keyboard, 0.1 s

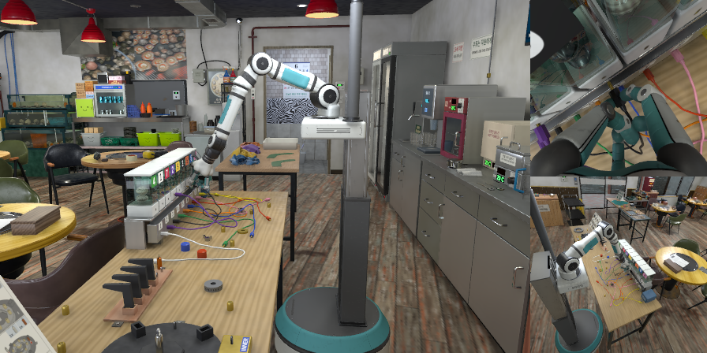R -349 449 1921, -51 84 18, 85 53 -3, 39, tips 0 28 100, 13 -1 145, 16 22 108, -16 22 108, -13 -2 145. Base. Camera 1418, 0 21 98, 100 1 0

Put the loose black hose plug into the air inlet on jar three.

> a2 f1 s1 q1 x1
